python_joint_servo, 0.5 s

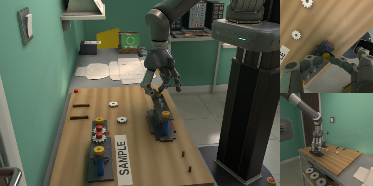R joints -51 58 -60 125 60 58 90, 484 -4 117, 0 1 -100, -97 -24 0, 18, tips 0 -22 158, 30 100 175, 0 19 161, -30 94 176. Torso joints 846. Base. Camera 1016 761 555, -46 -78 -43, -86 51 0
arm.servo_j([-0.889, 1.012, -1.055, 2.190, 1.055, 1.016, 1.566])
arm.gripper.move(0.018)
arm.move_thumb(0.000, -0.022, 0.158)
arm.move_index(0.030, 0.100, 0.175)
arm.move_middle(0.000, 0.019, 0.161)
arm.move_ring(-0.030, 0.094, 0.176)
torso.move(0.846)
base.move(0.000, 0.000, 0.000)

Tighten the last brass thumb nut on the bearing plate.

arm.servo_j([-0.899, 1.024, -1.068, 2.190, 1.060, 1.032, 1.647])
arm.gripper.move(0.019)
arm.move_thumb(0.000, -0.023, 0.158)
arm.move_index(0.030, 0.099, 0.175)
arm.move_middle(0.000, 0.021, 0.161)
